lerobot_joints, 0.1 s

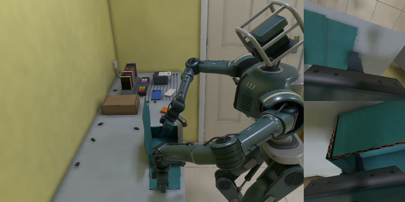R joints 86 33 -113 103 49 -61 86, 523 -126 23, 49 1 -87, -1 100 0, 9. L joints 93 43 -119 87 93 -63 44, 501 262 12, 1 0 -100, -3 100 0, 0. Torso joints 374. Base. Camera 445 1042 874, 8 -88 -48, -100 -6 -7
{"right_j1.pos": 86.2, "right_j2.pos": 33.2, "right_j3.pos": -112.5, "right_j4.pos": 102.8, "right_j5.pos": 48.5, "right_j6.pos": -60.8, "right_j7.pos": 86.3, "right_grip.pos": 9, "left_j1.pos": 92.9, "left_j2.pos": 43.2, "left_j3.pos": -118.6, "left_j4.pos": 87.3, "left_j5.pos": 93.1, "left_j6.pos": -63.3, "left_j7.pos": 44.3, "left_grip.pos": 0, "t1.pos": 374.5, "forward.pos": 0.0, "left.pos": 0.0, "turn_left.pos": 0.0}

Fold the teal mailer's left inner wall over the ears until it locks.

{"right_j1.pos": 85.5, "right_j2.pos": 33.3, "right_j3.pos": -112.9, "right_j4.pos": 102.7, "right_j5.pos": 47.0, "right_j6.pos": -60.3, "right_j7.pos": 87.1, "right_grip.pos": 8, "left_j1.pos": 93.0, "left_j2.pos": 44.0, "left_j3.pos": -118.7, "left_j4.pos": 89.0, "left_j5.pos": 91.5, "left_j6.pos": -61.6, "left_j7.pos": 44.8, "left_grip.pos": 0, "t1.pos": 373.9, "forward.pos": -0.1, "left.pos": 0.1, "turn_left.pos": 0.0}
